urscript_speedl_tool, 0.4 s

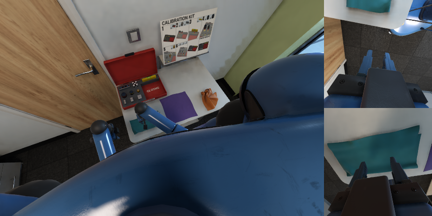R -118 808 257, 1 100 0, 93 -1 37, 60. L -308 764 137, 0 100 0, 36 0 -93, 30. Base. Head -22 66. Camera 864, 0 91 41, 100 0 0

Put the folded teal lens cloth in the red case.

speedl(in_tool([0.001, -0.003, 0.047, 0.00, 0.00, 0.00]), a=5) # right
rq_move(92) # right
speedl(in_tool([0.000, 0.000, 0.000, 0.00, 0.00, 0.00]), a=5) # left
rq_move(174) # left
set_base([0.000, 0.000, 0.000])
set_head([0.00, 0.00])
